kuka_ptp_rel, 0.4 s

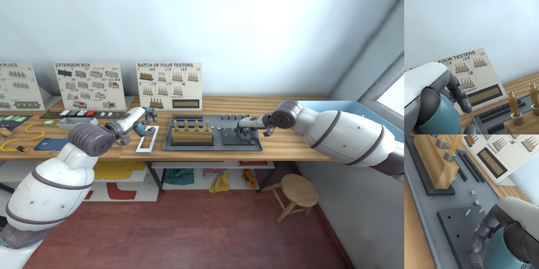R joints 85 60 -64 112 66 -54 9, 707 -215 29, 1 0 -100, 77 64 1, 0, tips 24 48 134, 28 67 136, 9 54 90. L joints 39 42 -7 128 37 -51 32, 703 218 134, 45 -40 -80, -85 7 -51, 10, tips 24 -36 133, 26 -80 135, 9 -54 92. Torso joints 393. Base. Head 0 45. Camera 231 0 545, 71 0 -71, 0 -100 0

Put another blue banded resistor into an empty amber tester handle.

R: PTP_REL {A1 2.21, A2 0.06, A3 1.44, A4 1.31, A5 1.82, A6 -3.19, A7 0.70}
R: SET_index({index_x 0.4, index_y -1.0, index_z 0.0})
R: SET_middle({middle_x 0.1, middle_y 0.1, middle_z -4.0})
